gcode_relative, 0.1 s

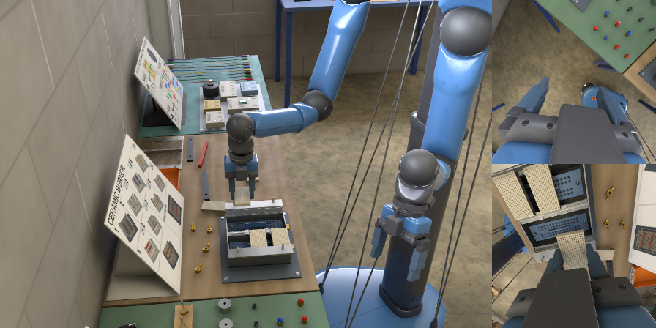R 516 -60 964, 0 -1 -100, 93 -36 0, 45. L 349 416 1051, 23 18 -96, 18 -97 -14, 94. Base. Camera 932 1017 1841, -31 -77 -56, -92 39 -2

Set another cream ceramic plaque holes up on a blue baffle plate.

T1 G91 G1 X12.8 Y23.0 Z-3.2 A0.0 B0.0 C0.9 S34.9
